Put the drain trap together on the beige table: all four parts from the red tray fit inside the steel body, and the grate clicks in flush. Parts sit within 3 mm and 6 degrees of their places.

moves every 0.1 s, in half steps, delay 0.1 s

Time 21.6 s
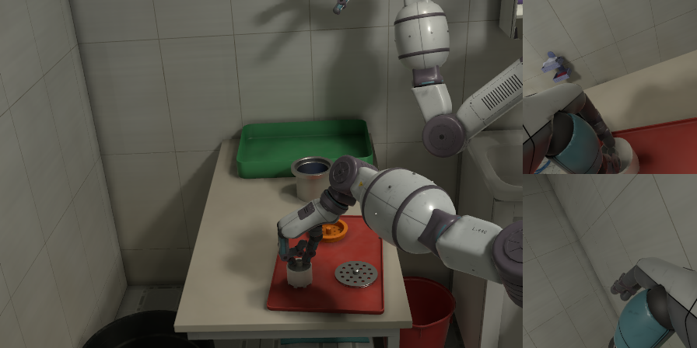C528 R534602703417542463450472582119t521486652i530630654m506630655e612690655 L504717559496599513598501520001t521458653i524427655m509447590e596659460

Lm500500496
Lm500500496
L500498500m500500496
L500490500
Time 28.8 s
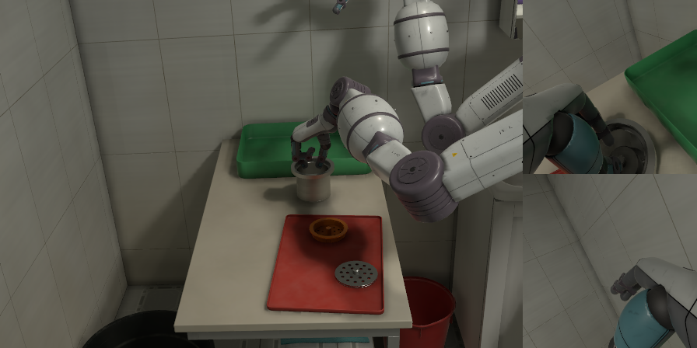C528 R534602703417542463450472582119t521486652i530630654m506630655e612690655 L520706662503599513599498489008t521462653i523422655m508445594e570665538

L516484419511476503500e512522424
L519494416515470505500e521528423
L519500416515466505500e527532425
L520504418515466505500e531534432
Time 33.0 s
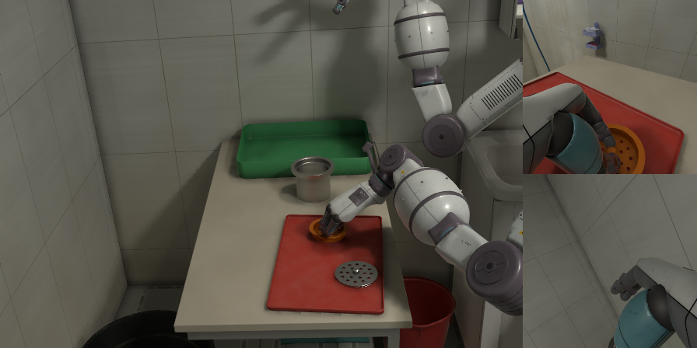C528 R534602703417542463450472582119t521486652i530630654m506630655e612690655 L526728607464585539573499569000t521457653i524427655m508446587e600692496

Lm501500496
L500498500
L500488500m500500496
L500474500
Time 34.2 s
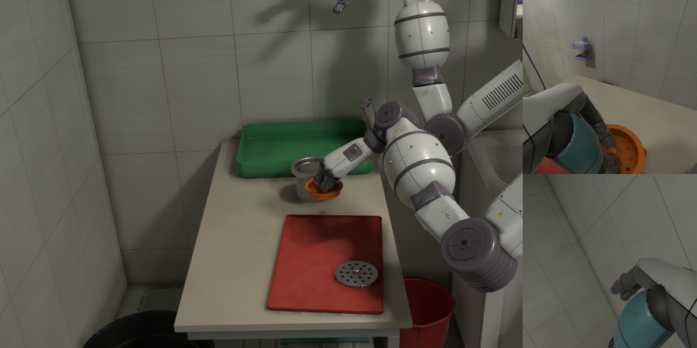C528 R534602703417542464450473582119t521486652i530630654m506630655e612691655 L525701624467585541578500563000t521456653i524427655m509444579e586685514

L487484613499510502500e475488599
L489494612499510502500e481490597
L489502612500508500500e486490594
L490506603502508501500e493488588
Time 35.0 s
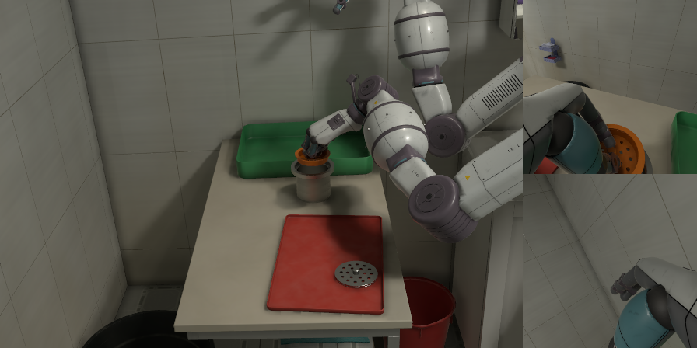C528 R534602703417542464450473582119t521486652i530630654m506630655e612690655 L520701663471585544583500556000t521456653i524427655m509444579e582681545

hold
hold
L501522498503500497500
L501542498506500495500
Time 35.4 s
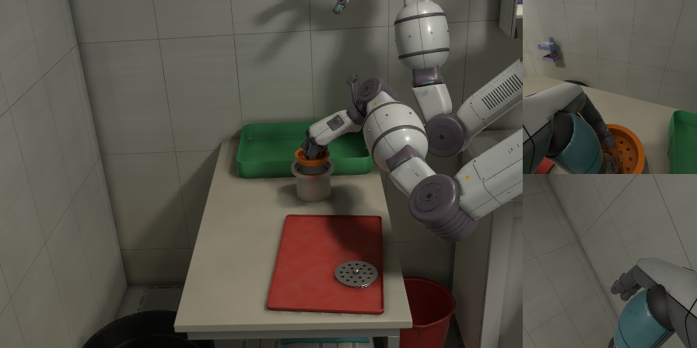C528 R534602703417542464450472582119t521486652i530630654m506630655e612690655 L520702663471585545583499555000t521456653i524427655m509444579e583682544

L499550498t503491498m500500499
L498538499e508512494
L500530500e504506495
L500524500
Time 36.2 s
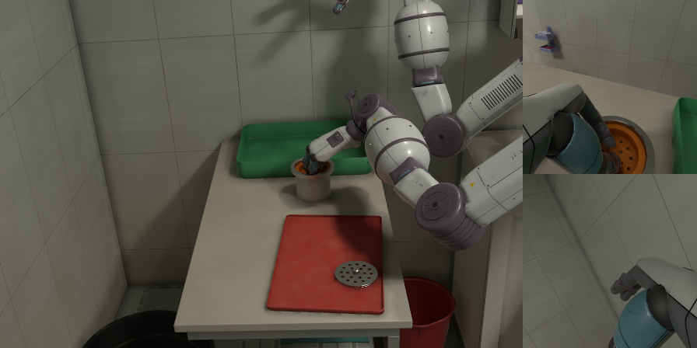C528 R534602703417542463450472582119t521486652i530630654m506630655e612690655 L520713663472584546583497555000t522457653i524427655m509444578e585686543

Lt501495499i501505499
Lt499500500i500501500
Lt500501500i500499500
hold
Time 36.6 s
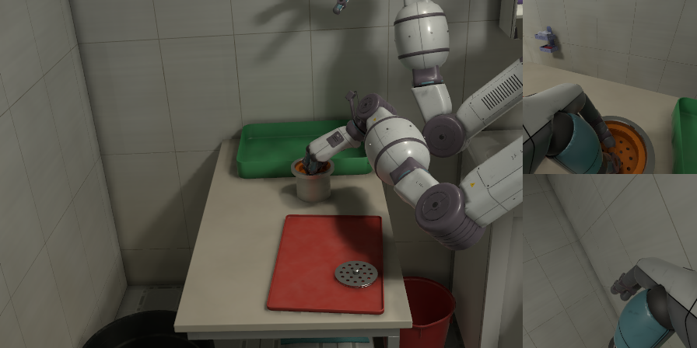C528 R534602703417542463450472582119t521486652i530630654m506630655e612690655 L520713663472584546583497555003t521458653i524426655m509444578e585686543

Lt501501500i500499500
Li500499500
Lt500505500i499495500
Lt500504500
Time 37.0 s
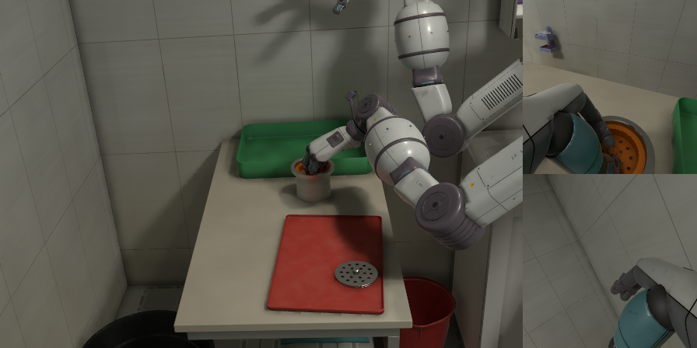C528 R534602703417542463450472582119t521486652i530630654m506630655e612690655 L520713663472584546583497555005t522460653i524425655m509444578e585686543

Li500497500m500500502
Li500499500m500501506
Lm500501505
Lm499501509
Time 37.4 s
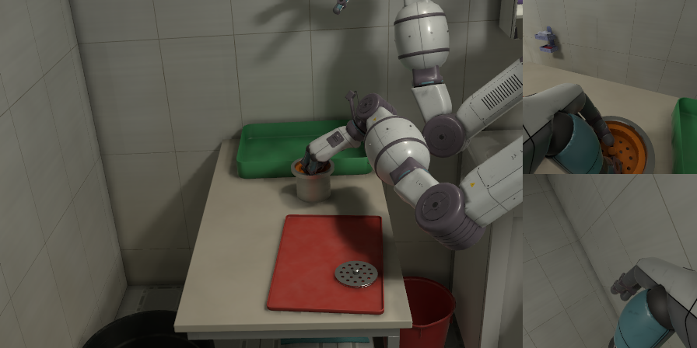C528 R534602703417542463450472582119t521486652i530630654m506630655e612690655 L520713663472584546583497555009t521463653i523421655m509445583e585686543

Lm499500506
Lm500499505
L501494496m500500503
L504486493m500500503
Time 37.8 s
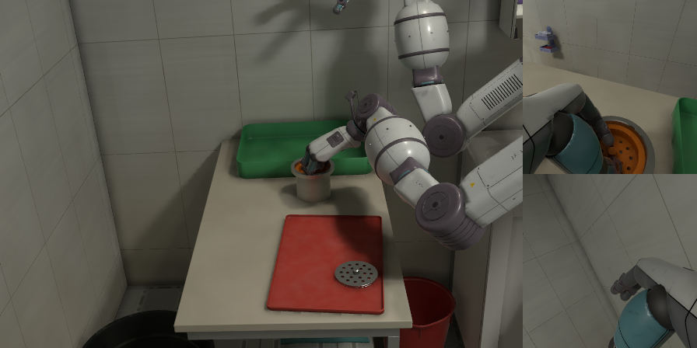C528 R534602703417542463450472582119t521486652i530630654m506630655e612690655 L521712663472584546583497555009t521463653i523421655m509445589e585686543

L508472486m500500503
L515458477
L516452474m500500502e490490476
L516458475e489488480
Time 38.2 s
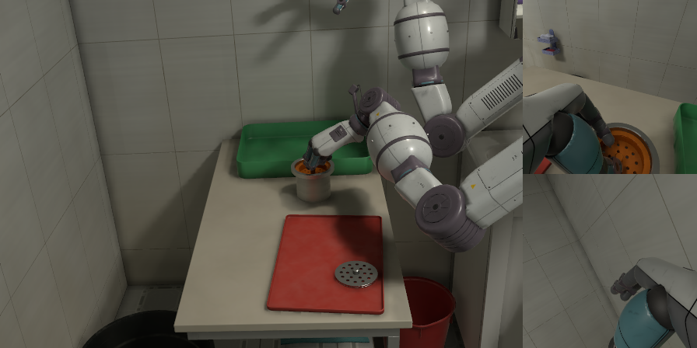C528 R534602703417542463450472582119t521486652i530630654m506630655e612690655 L523705659472584546583497555009t521463653i523421655m509445592e584685539

L509470484
L504488493
hold
hold
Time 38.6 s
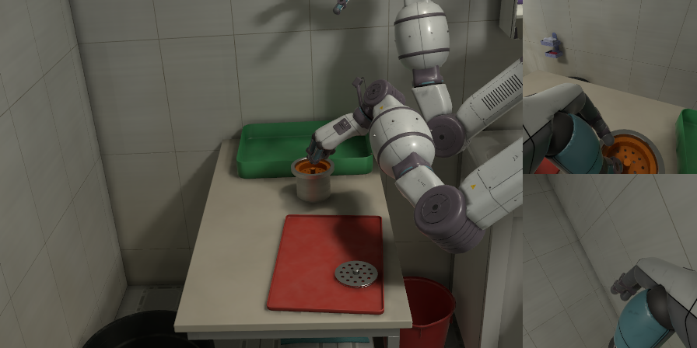C528 R534602703417542463450472582119t521486652i530630654m506630655e612690655 L524701656472584546583497555009t521463653i523421655m509446593e583684537

hold
Lt500502500i500497500
Lt499512502i498485502
Lt499530503i498470502
Lt500543500i498462500
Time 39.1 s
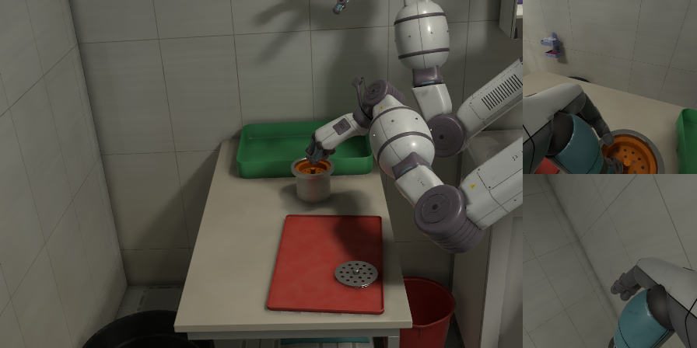C528 R534602703417542463450472582119t521486652i530630654m506630655e612690655 L524701656472584546583497555028t521474655i522407657m509446593e583684537

Lt502536498i500465496
Lt501525495i500478495
hold
Li500494498
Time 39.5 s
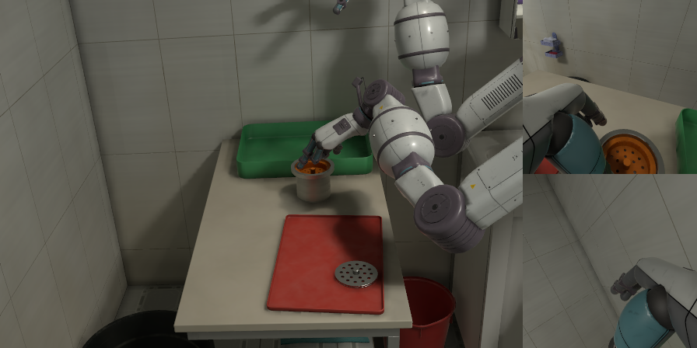C528 R534602703417542463450472582119t521486652i530630654m506630655e612690655 L524701656472584546583497555079t522510653i522376654m509446593e583684537

hold
L501498498t500493501i500502500
L501490482t500489502i500507501
L506484460498500499500t500487501i500510500
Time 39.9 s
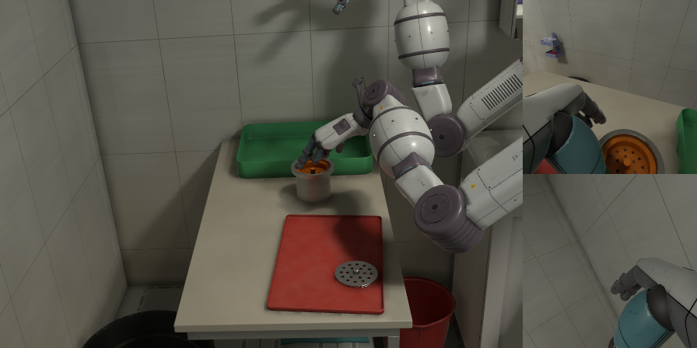C528 R534602703417542463450473582119t521486652i530630654m506630655e612690655 L525700655472584546583497555074t522508653i522381656m509446593e583684536

L509486428495502496500t500488501i500507499e496494436
L514492404489504495500t500489500e499492414
L513498387485506493500t500489500i500504499e500488404
L516506386481508492500t500490498i500507500e502486402
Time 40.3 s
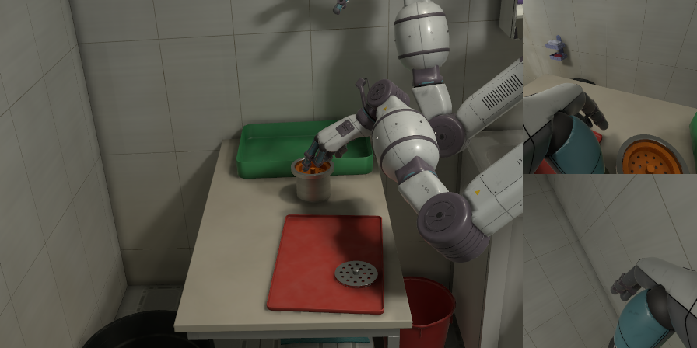C528 R534602703417542463450472582119t521486652i530630654m506630655e612690655 L527698640475587542584498554058t522496653i522388655m509446593e583683521

L516508386480510492500t500489492i499510496e504480403
L516508386478508491500t501489486i500511491e507476406
L514510385478508491500t502490482i502510485e511474407
L516514386478508489500t502493487i503509484e516474407
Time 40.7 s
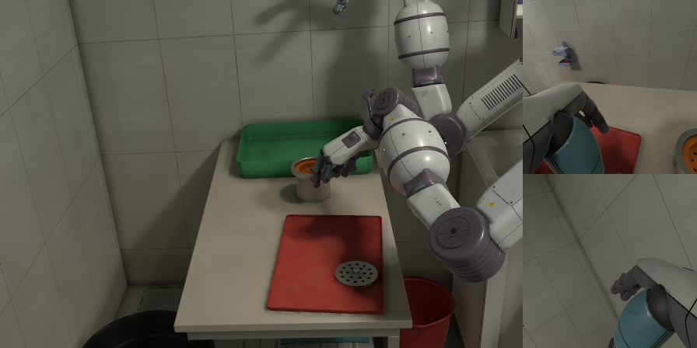C528 R534602703417542463450472582119t521486652i530630654m506630655e612690655 L530700616481593531587501549037t523481643i522401649m509446593e585678501

L516514386478508489500t501493493i503509489e517472407
L516512386478508491500t500491498i502509495e519468408
L515518388478508491500t500489499i501510499e525466409
L515522388480508490500t500493500i500505500e529466411
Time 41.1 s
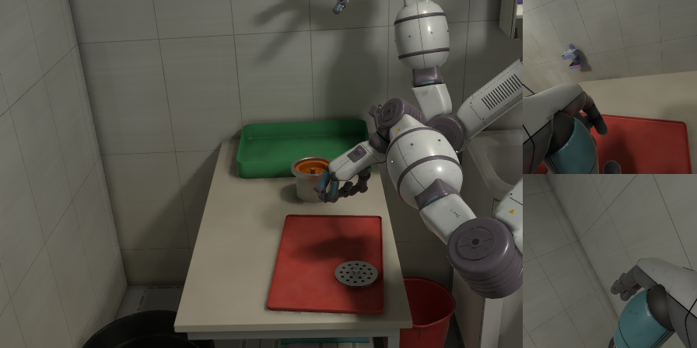C528 R534602703417542463450473582119t521486652i530630654m506630655e612690655 L534704589489598516590503543019t524469634i525414635m509446593e589672482

L514526389480508490500i500505500e532464414
L516536392480508492500t500501500i500503500e537468417
L513542400481506492500t500501500e541470427
L512552412485506493500t500499500e542478435
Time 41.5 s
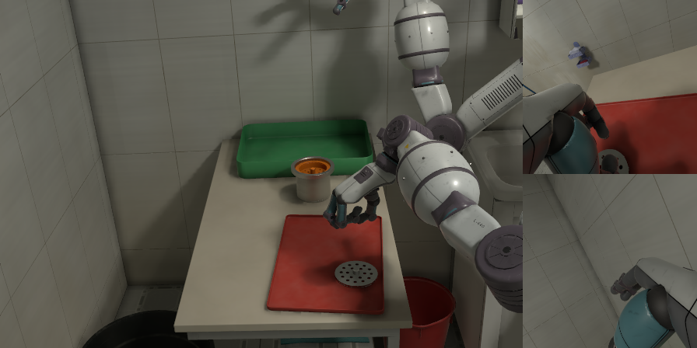C528 R534602703417542463450472582119t521486652i530630654m506630655e612690655 L537710567495600503593504538014t524467634i526419635m509446593e597666465

L510556440t500500499i500502499e534492456
L505550470t501494498i501507498m500500497e521502477
L500526492t500498500i500501500m500500499
L499508498t500496499i500503499m500500499
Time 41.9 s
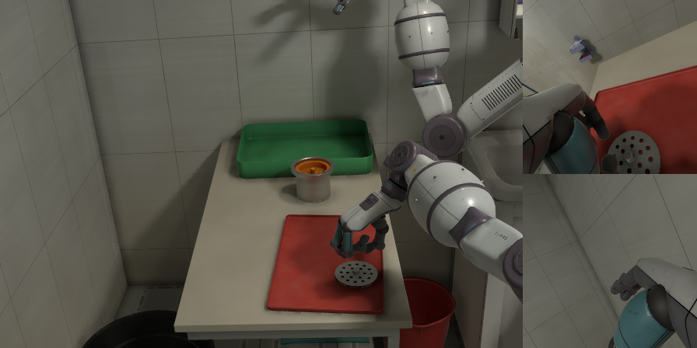C528 R534602703417542463450472582119t521486652i530630654m506630655e612690655 L539720558497600499593503536009t524464632i526423634m509446592e602665458

Lt500501501i500496501m500500502
Li500497501m500500501
L500504500
L496520507
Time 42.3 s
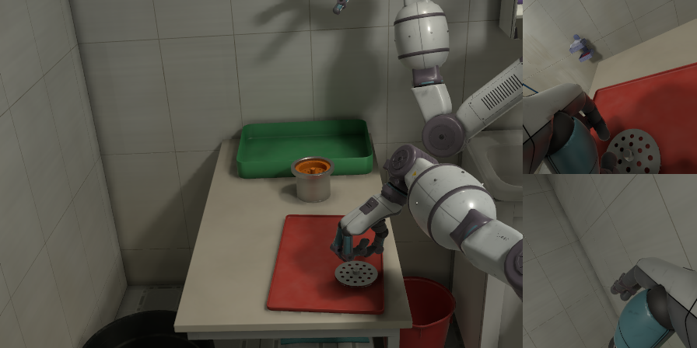C528 R534602703417542463450472582119t521486652i530630654m506630655e612690655 L539720558497600499593503536010t524464633i526420635m509446593e602665458

L493540515
L493552515
L495552509
L498538501
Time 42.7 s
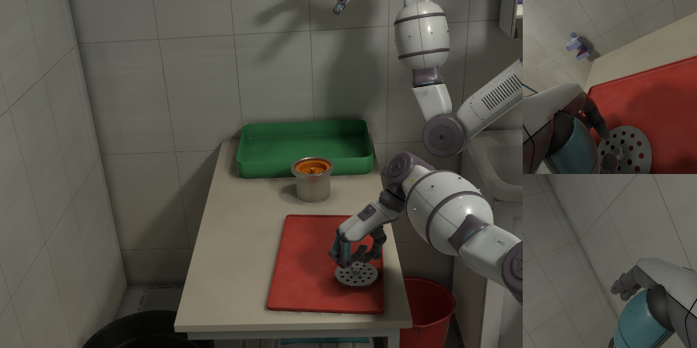C528 R534602703417542463450473582119t521486652i530630654m506630655e612690655 L538728560497600499593503536011t524464633i526420635m509446593e603670461

L500524500
L500510500
hold
hold
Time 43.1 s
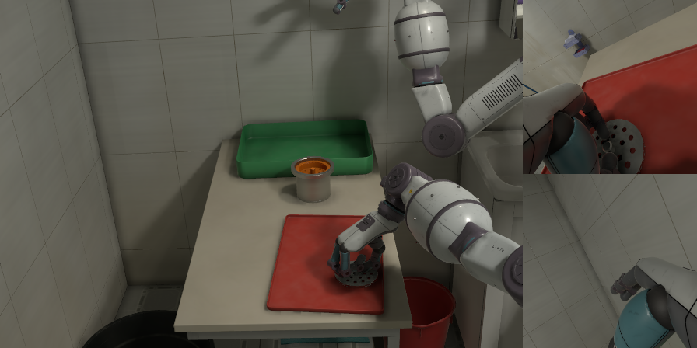C528 R534602703417542464450472582119t521486652i530630654m506630655e612690655 L537732560497600499593503536011t524464633i526420635m509446593e603671462

Lt500497500i500502500
Lt500494500i500505500
hold
Li500505500
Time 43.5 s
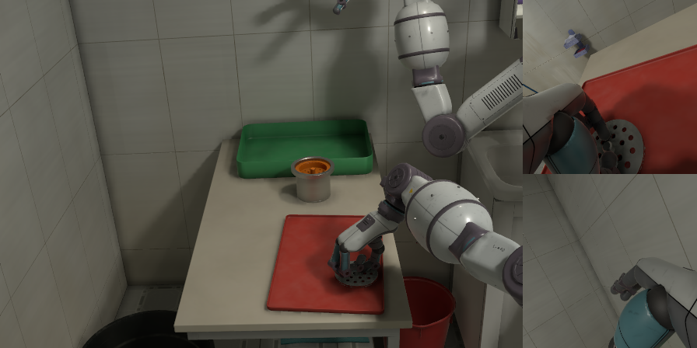C528 R534602703417542463450472582119t521486652i530630654m506630655e612690655 L537732561497600499593503536005t524460633i526423635m509446593e603671462

Lt500503500i501505500
Li501505500
Lt500501500i500501500
Lt500496498i500502498m500500498
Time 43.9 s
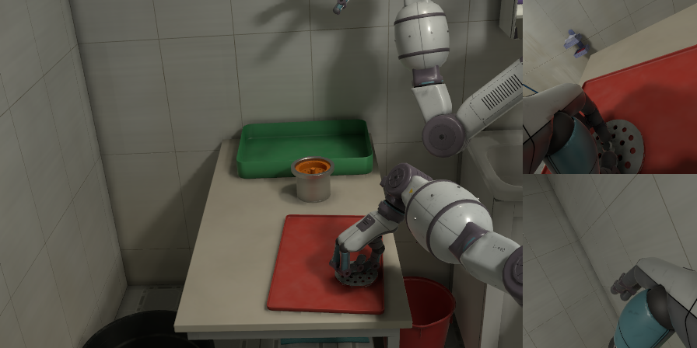C528 R534602703417542463450472582119t521486652i530630654m506630655e612690655 L537732560497600499593503536005t524462633i527427635m509446593e603671462

Lt501492497i501505497m500501496
Lt501491496i501507496
Lm500500496
Lt501492497i502508497m500500496
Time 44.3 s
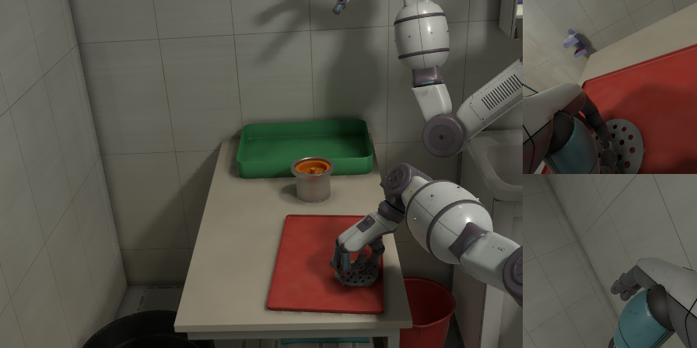C528 R534602703417542463450472582119t521486652i530630654m506630655e612690655 L537733560497600499593503536001t524459632i527428634m509446588e603671462

L500502500m500500496
Lm500500496
Lm500500496
hold
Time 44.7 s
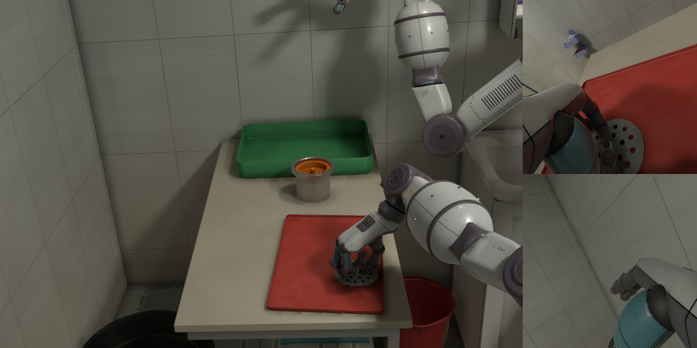C528 R534602703417542463450472582119t521486652i530630654m506630655e612690655 L537733560497600499593504536001t525459632i528428634m509446583e604671462

L499504502m500500496
hold
hold
L500492500t501492497m500498498
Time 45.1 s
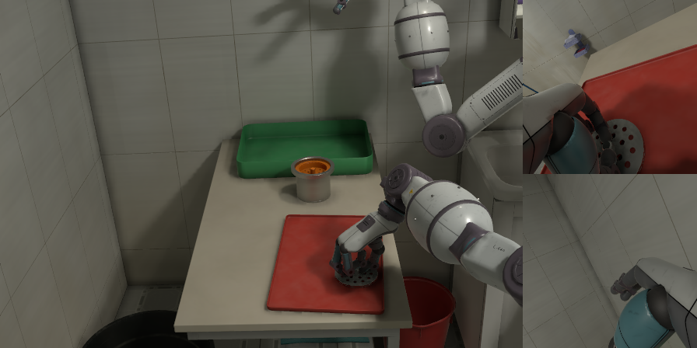C528 R534602703417542463450472582119t521486652i530630654m506630655e612690655 L537733560496600499593504536001t524459632i528428634m509446580e604671462

L499478502
L498454506t501491497i501509496
L498432514498502499500
L493416536498510499500e465480519
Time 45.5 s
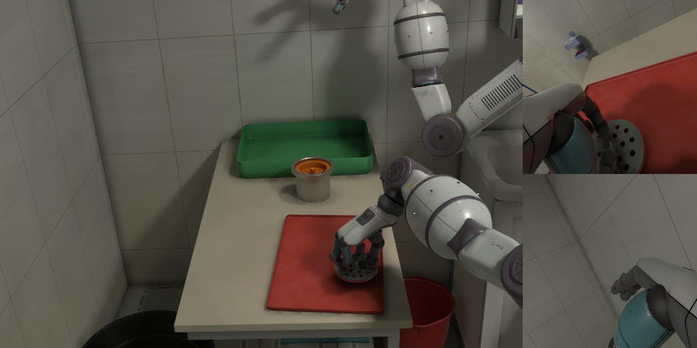C528 R534602703417542463450472582119t521486652i530630654m506630655e612690655 L537725562497600499593504536002t524459633i528428635m509444578e602669462

L489414559500516500500e452480534
L484424583500520500500e447488551
L482440595500522500500e445496565
L481454605500524500500e447500574
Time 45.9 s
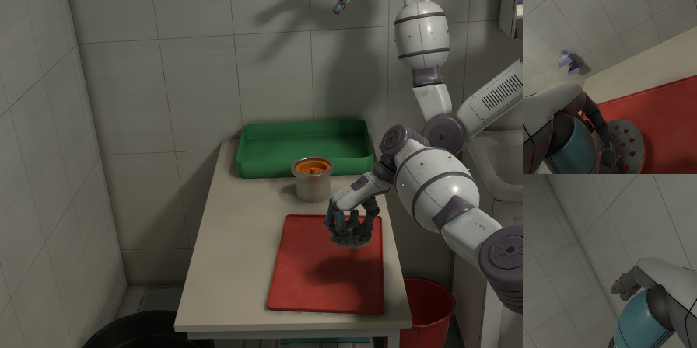C528 R534602703417542464450472582119t521486652i530630654m506630655e612690655 L534709577496600499597504523002t524459633i528428635m509444578e592667472

L480466607500526500500e450502577
L480474609500526500500e453500580
L480480609500524500500e457500581
L479486611502524501500e461500582
